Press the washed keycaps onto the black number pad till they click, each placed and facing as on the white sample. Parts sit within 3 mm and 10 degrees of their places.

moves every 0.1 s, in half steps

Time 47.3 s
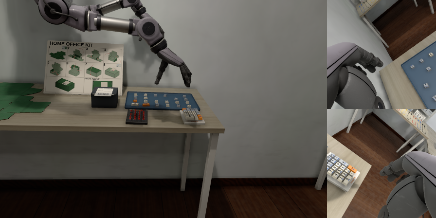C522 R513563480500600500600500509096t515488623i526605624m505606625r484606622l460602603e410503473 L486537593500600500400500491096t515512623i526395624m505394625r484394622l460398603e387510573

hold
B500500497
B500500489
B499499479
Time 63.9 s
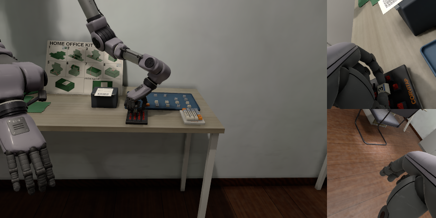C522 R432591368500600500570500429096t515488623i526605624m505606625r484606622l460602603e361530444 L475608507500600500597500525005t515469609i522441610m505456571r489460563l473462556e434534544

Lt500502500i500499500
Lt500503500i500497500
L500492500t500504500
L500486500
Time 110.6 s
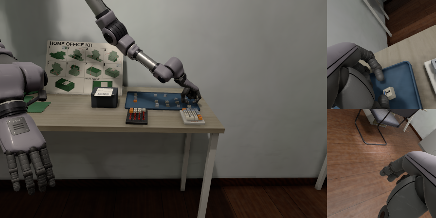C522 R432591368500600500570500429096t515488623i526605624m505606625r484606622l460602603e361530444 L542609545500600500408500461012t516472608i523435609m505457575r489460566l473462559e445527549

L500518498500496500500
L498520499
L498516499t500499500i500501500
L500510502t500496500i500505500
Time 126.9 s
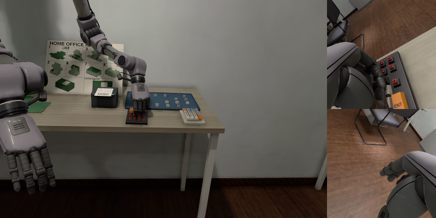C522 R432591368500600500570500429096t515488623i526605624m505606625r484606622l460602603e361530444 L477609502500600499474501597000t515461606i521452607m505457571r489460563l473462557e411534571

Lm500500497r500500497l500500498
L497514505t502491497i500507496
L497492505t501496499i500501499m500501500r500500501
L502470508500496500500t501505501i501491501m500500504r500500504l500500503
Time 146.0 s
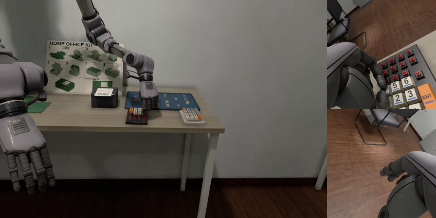C522 R432591368500600500570500429096t515488623i526605624m505606625r484606622l460602603e361530444 L486606503500600500473500596000t515465608i521447609m505457574r489460566l473462559e419532571

L500512500t500496500
L500516500t500496500
L500516500t500496500i500501500
L498520500
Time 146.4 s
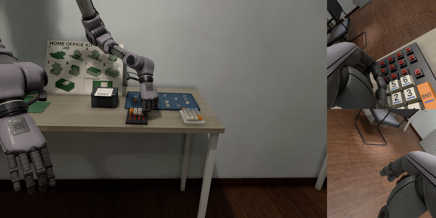C522 R432591368500600500570500429096t515488623i526605624m505606625r484606622l460602603e361530444 L487608503500600500473500596000t515461607i521450609m505457574r489460566l473462559e419533570

L498522500
hold
L497520503
hold
Lt500498502
L496516501t500502502i501493502
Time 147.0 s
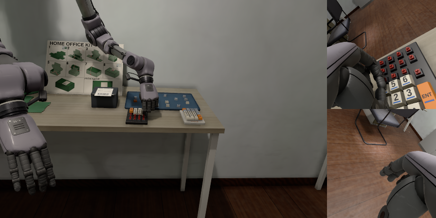C522 R432591368500600500570500429096t515488623i526605624m505606625r484606622l460602603e361530444 L487609503500600500473500596000t515461607i521451608m505457574r489460566l473462559e419533569

L496496501t500506502i501488502
L499472504500496500500t500512503i502482502
L508462525500474500500t500515503i502485501
L518468547500450500500t500509500i501495500
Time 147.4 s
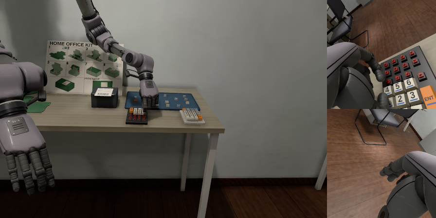C522 R432591368500600500570500429096t515488623i526605624m505606625r484606622l460602603e361530444 L487604505500600500466500594011t516472609i523434610m505457574r489460566l473462559e418531574

L521484559500436500500t500501499i500501500
L522492563500430500500
L524498564500428498500
L524500566500426498500t500499500i500501500
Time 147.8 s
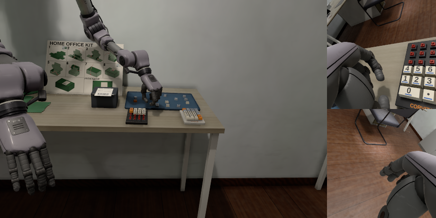C522 R432591368500600500570500429096t515488623i526605624m505606625r484606622l460602603e361530444 L492602517499600500426500568012t516473608i523434610m505457574r489460566l473462559e413528581

L524502566500428498500
L524502564500428500500
L524504566502426500500
L524508564502428500500
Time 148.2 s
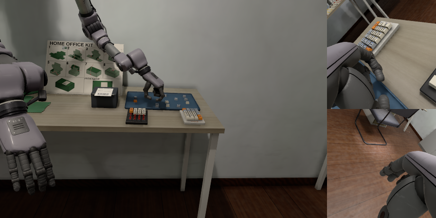C522 R432591368500600500570500429096t515488623i526605624m505606625r484606622l460602603e361530444 L496602531499600499403499523012t516473609i523435610m505457574r489460566l473462559e411527583

L522514554501438498500
L517520545501450498500
L511528530502466500500
L506532515502482500500
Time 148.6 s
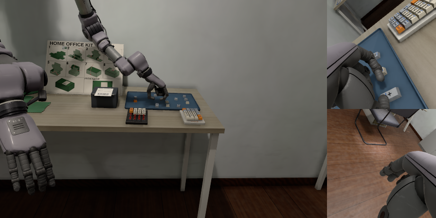C522 R432591368500600500570500429096t515488623i526605624m505606625r484606622l460602603e361530444 L500606540500600499401500486012t516473609i523435610m505457574r489460566l473462559e411529580

L501522506502492500500
hold
hold
hold
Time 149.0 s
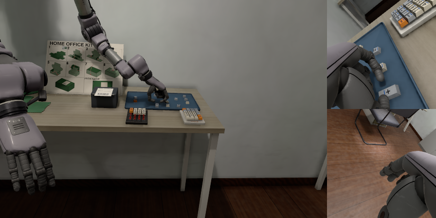C522 R432591368500600500570500429096t515488623i526605624m505606625r484606622l460602603e361530444 L500608541500600500401500483012t516473609i523435610m505457574r489460566l473462559e411530578

L500510500
L500518500
L500518500
L500516500t500499500i500502500
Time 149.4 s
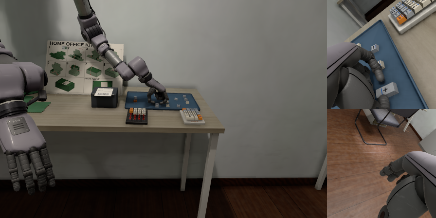C522 R432591368500600500570500429096t515488623i526605624m505606625r484606622l460602603e361530444 L500611541500600500401500483012t516473609i523435610m505457574r489460566l473462559e411531576

L500510500t500496500i500505500
L500506500
Lt500496500i500505500
Li500505500
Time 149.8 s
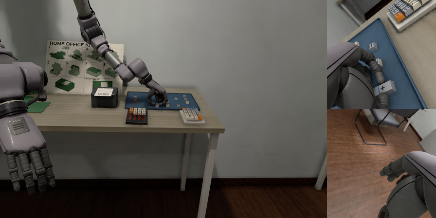C522 R432591368500600500570500429096t515488623i526605624m505606625r484606622l460602603e361530444 L500613541500600500401500483005t516469609i522440610m505457574r489460566l473462559e411532575

Lt500498500i500505500
Lt500501499i500501499
Lt500500499m500500498r500500498l500500499
Lt500497499i500502499r500500497l500500498
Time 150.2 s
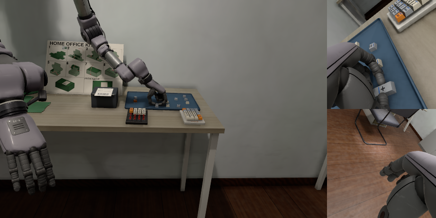C522 R432591368500600500570500429096t515488623i526605624m505606625r484606622l460602603e361530444 L500613541500600500401500483005t516469608i522442609m505457574r489460566l473462559e411532575

Lm500500497
Ll500500498
L500498500r500500499
L497478497
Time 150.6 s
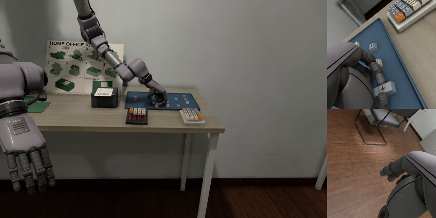C522 R432591368500600500570500429096t515488623i526605624m505606625r484606622l460602603e361530444 L500613541500600500401500483004t515468609i522442610m505457571r489460563l473462557e411532575

L491456490i500503499
L472446462500498500500
L447452428500496500500
L431474404500492500500
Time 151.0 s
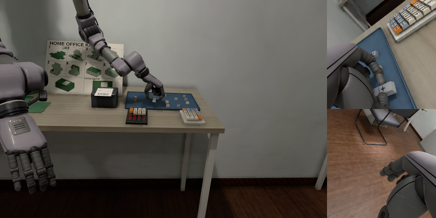C522 R432591368500600500570500429096t515488623i526605624m505606625r484606622l460602603e361530444 L495603534501600500402501482004t515468609i522443610m505457571r489460563l473462557e406532576

L425490395500492500500
L424500393500492502500
L428502398499492502500
L437504410498494500500
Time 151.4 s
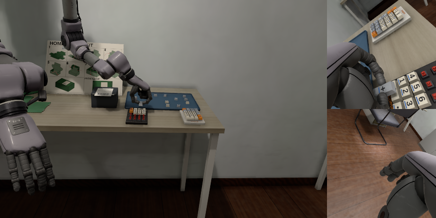C522 R432591368500600500570500429096t515488623i526605624m505606625r484606622l460602603e361530444 L480602512500600500403500476004t515468609i522443610m505457571r489460563l473462557e391539555

L447508428500496500500
L465514451500496500500
L481520474
L493516489
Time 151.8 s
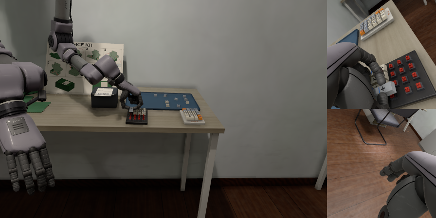C522 R432591368500600500570500429096t515488623i526605624m505606625r484606622l460602603e361530444 L472604501500600500404500473004t515468609i522443610m505457571r489460563l473462557e383540543

L498506499
hold
hold
L500506500
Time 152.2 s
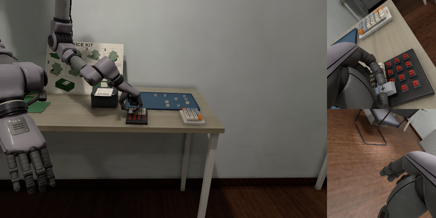C522 R432591368500600500570500429096t515488623i526605624m505606625r484606622l460602603e361530444 L471605501500600500404500473004t515468609i522443610m505457571r489460563l473462557e383540542

L500512500
L500514500
L500510500
hold
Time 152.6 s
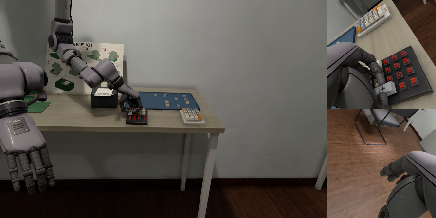C522 R432591368500600500570500429096t515488623i526605624m505606625r484606622l460602603e361530444 L471608501500600500404500473004t515468609i522443610m505457571r489460563l473462557e384540542

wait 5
L500502500t501499499
Lt500499500i500501500
L500504500t500501500i500499500
hold
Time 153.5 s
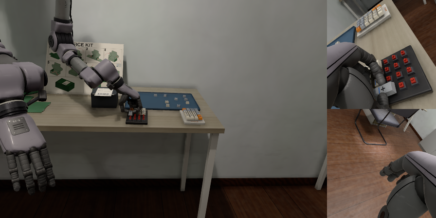C522 R432591368500600500570500429096t515488623i526605624m505606625r484606622l460602603e361530444 L471608501500600500404500473004t515469609i522443610m505457571r489460563l473462557e384540542

Lt500501500i500498500
Lt500501500
L502498501t500503500i500496500
L500492502i500496500
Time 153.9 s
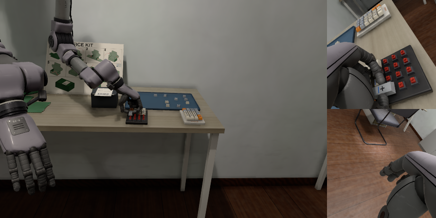C522 R432591368500600500570500429096t515488623i526605624m505606625r484606622l460602603e361530444 L471608501500600500404500473007t515471609i522441610m505457571r489460563l473462557e384540542

L500486500t500501500i500496501
Lt500499500i500497501
Li500498500m500500501r500500501l500500501
Lt500498500i500500499m500500502r500500502l500500502
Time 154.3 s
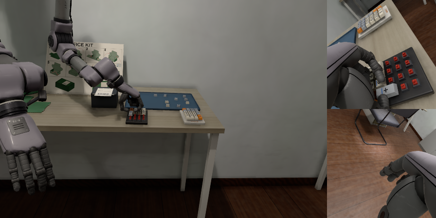C522 R432591368500600500570500429096t515488623i526605624m505606625r484606622l460602603e361530444 L471606501500600500404500473010t515471609i522436610m505457571r489460563l473462557e384540542

Lm500500503r500500503l500500502
Lt500498499i500503499l500500502
L500498500t500495500i499505500
L500496500t500496500i499505500
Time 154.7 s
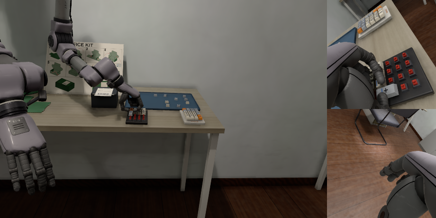C522 R432591368500600500570500429096t515488623i526605624m505606625r484606622l460602603e361530444 L471606501500600500404500473004t515467609i522440610m505457574r489460566l473462559e384540542

Lt500497500i499505500
L500500500t500498500i499505500
L500504500t500497500i499505500
L500508500t500497500i499505500
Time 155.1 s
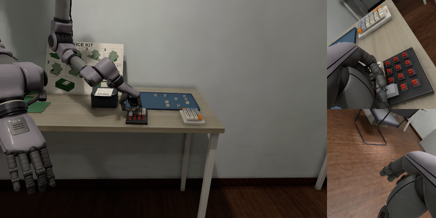C522 R432591368500600500570500429096t515488623i526605624m505606625r484606622l460602603e361530444 L471606501500600500404500473000t515464609i521447610m505457574r489460566l473462559e384540542

L500510500t500496500i499504500
L500512500t500496500
L500516500t500496500
L500516500t500498499i500501499
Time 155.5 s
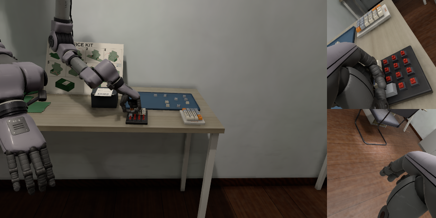C522 R432591368500600500570500429096t515488623i526605624m505606625r484606622l460602603e361530444 L472608501501600500404500473000t515461608i521450609m505457574r489460566l473462559e384540542

L500520502t501497499i500504498m500500499r500500499l500500499
L499522502t501494497i499507496m500500497r500500497l500500497
Lt502491496i499509495
Lt502490497m500500497r500500497l500500498
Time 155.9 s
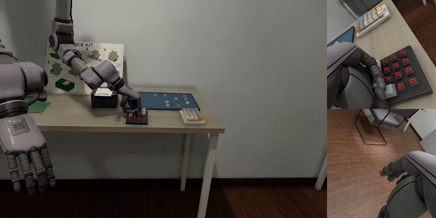C522 R432591368500600500570500429096t515488623i526605624m505606625r484606622l460602603e361530444 L472609501501600499404501473000t515461606i521453607m505457571r489460563l473462557e384540542

Lm500500497r500500497l500500498
Lm500500497l500500498
L496514501t502491498i499506497r500500498
L496492501t502496500i500501499m500500501r500500501
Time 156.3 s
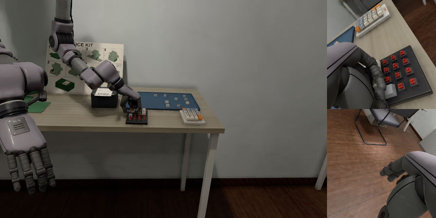C522 R432591368500600500570500429096t515488623i526605624m505606625r484606622l460602603e361530444 L472609500500600500404500473000t514460606i521452607m505457568r489460560l473462555e385540542

L501470506t501505502i501490502m500500504r500500504l500500503
L534460531t501512502i502484502m500500506r500500506l500500505
L572466559500502500500i501486502
L597480577l500500502
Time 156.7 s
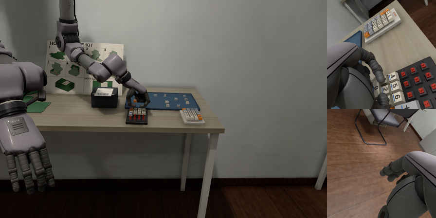C522 R432591368500600500570500429096t515488623i526605624m505606625r484606622l460602603e361530444 L481602509500600500403500474009t515470609i522437610m505457574r489460566l473462559e390541549

L602492580500504500500i500497500
L604498582
L605500583
L602498582502502500500
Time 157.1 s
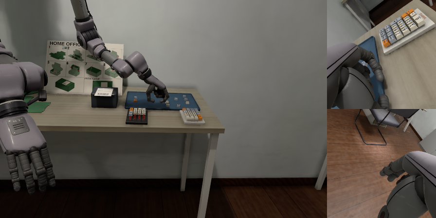C522 R432591368500600500570500429096t515488623i526605624m505606625r484606622l460602603e361530444 L502602526500600500403500475011t515472609i523435610m505457574r489460566l473462559e409537564

L602500582
L602498582
L603500584500502500500
L602500582
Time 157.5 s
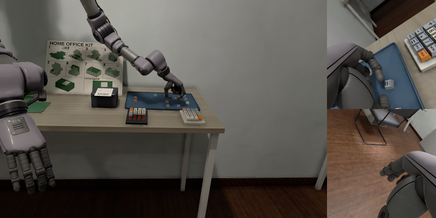C522 R432591368500600500570500429096t515488623i526605624m505606625r484606622l460602603e361530444 L523602543499600500403499477011t515472609i523435610m505457574r489460566l473462559e427529571

L597502575500502498500
L584510566
L567522556
L541532533
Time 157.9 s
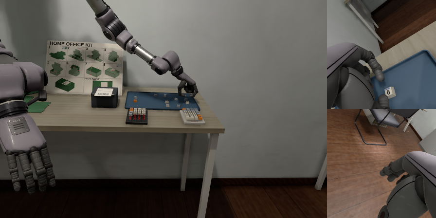C522 R432591368500600500570500429096t515488623i526605624m505606625r484606622l460602603e361530444 L540604557500600499403500478011t515472609i523435610m505457574r489460566l473462559e440525567

L517534512502502500500
L502526501
hold
hold
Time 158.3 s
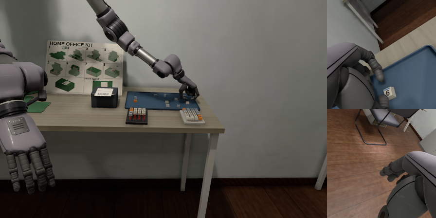C522 R432591368500600500570500429096t515488623i526605624m505606625r484606622l460602603e361530444 L541608558500600500402500479011t515472609i523435610m505457574r489460566l473462559e444525562

hold
L500502498
hold
L500506500
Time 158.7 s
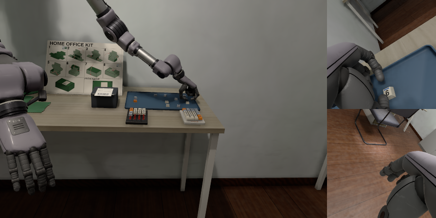C522 R432591368500600500570500429096t515488623i526605624m505606625r484606622l460602603e361530444 L541609557500600500402500479011t515472609i523435610m505457574r489460566l473462559e444525561

L500514500500502500500
L500518498
L500518498
L500514498t500495500i500504500
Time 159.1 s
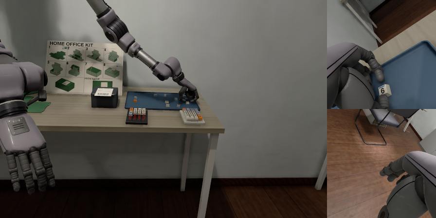C522 R432591368500600500570500429096t515488623i526605624m505606625r484606622l460602603e361530444 L541612557500600500402500479011t515472609i523435610m505457574r489460566l473462559e445525558

L500508502t500493500i499505500
Li499505500
L500500500i499505500
Lt500503499i500501499
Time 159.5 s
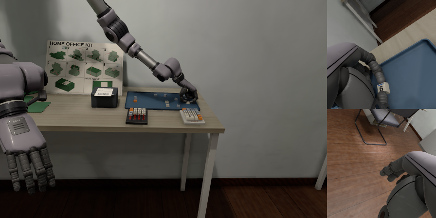C522 R432591368500600500570500429096t515488623i526605624m505606625r484606622l460602603e361530444 L541613557500600500402500479003t515466609i522440610m505457574r489460566l473462559e445525557

Lt500502499i500501499m500500499r500500498l500500499
Lt501499499i500502499m500500498l500500498
Li500503499m500500497r500500497l500500498
Ll500500498
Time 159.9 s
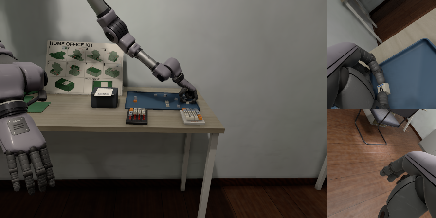C522 R432591368500600500570500429096t515488623i526605624m505606625r484606622l460602603e361530444 L541613557500600500402500479004t516468608i522441609m505457572r489460563l473462558e445526557

Lm500500498
Lt500498499
L500488500
L497466497500498500500
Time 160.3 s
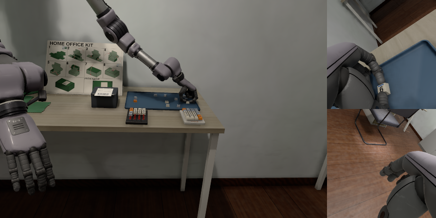C522 R432591368500600500570500429096t515488623i526605624m505606625r484606622l460602603e361530444 L541611557500600500402500479004t516468608i522441609m505457570r489460563l473462557e445526558

L479450482500486500500
L448450457500466500500
L421464431500448500500
L408482418500436500500
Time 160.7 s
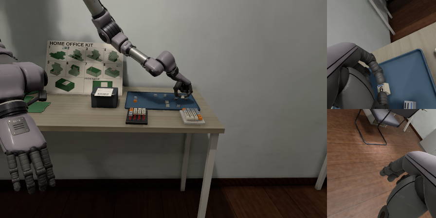C522 R432591368500600500570500429096t515488623i526605624m505606625r484606622l460602603e361530444 L530602547501600500411501454003t515468608i522441609m505457570r489460563l473462557e436528566

L402494413498432500500
L404500412498432500500
L402502411500430502500
L404502410500432502500
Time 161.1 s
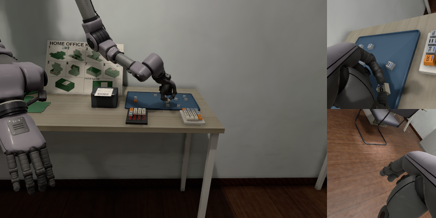C522 R432591368500600500570500429096t515488623i526605624m505606625r484606622l460602603e361530444 L510602530501600500443500418003t515467608i522442609m505457570r489460563l473462557e425536551

L401502409500430502500
L402502411500432502500
L405502414500432502500
L405502414500434502500
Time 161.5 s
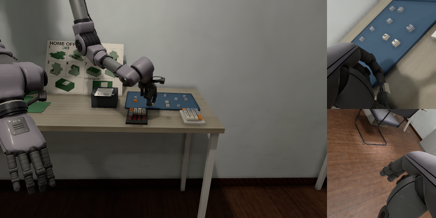C522 R432591368500600500570500429096t515488623i526605624m505606625r484606622l460602603e361530444 L491602512501600500488500401003t515467608i522442609m505457570r489460563l473462557e419539531

L413502421501440504500
L423506430501446504500
L444512448500460502500
L465518467500476502500
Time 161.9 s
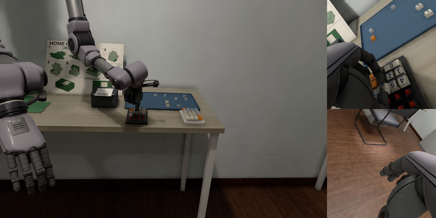C522 R432591368500600500570500429096t515488623i526605624m505606625r484606622l460602603e361530444 L477603499501600500521500402003t515468608i522442609m505457570r489460563l473462557e415538518

L482518486500488502500
L494510493
hold
hold
hold
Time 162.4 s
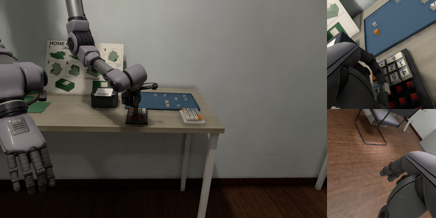C522 R432591368500600500570500429096t515488623i526605624m505606625r484606622l460602603e361530444 L475605498500600500524500403003t515468608i522442609m505457570r489460563l473462557e416537515

L500506502
L500512502
L500512500
L500508500
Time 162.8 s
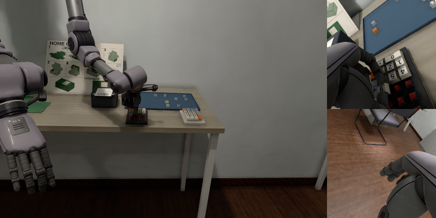C522 R432591368500600500570500429096t515488623i526605624m505606625r484606622l460602603e361530444 L475607498500600500524500403003t515468608i522442609m505457570r489460563l473462557e416537515

L500506500
hold
hold
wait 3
Lt500499500i500501500
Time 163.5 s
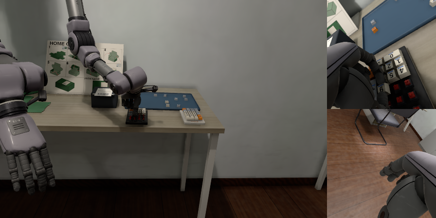C522 R432591368500600500570500429096t515488623i526605624m505606625r484606622l460602603e361530444 L475608498500600500524500403003t515468608i522442609m505457570r489460563l473462557e416537515

L502502500
Lt500501500i500499500
L500502500
Lt500501500i500498500
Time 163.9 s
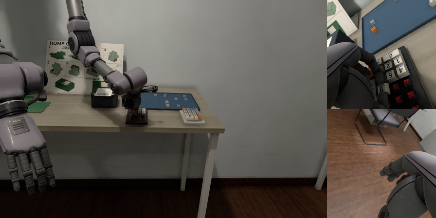C522 R432591368500600500570500429096t515488623i526605624m505606625r484606622l460602603e361530444 L475608498500600500524500403005t515469608i522441609m505457570r489460563l473462557e416537515

Lt500502500
L500500500i500497500
L500492500
L500486500
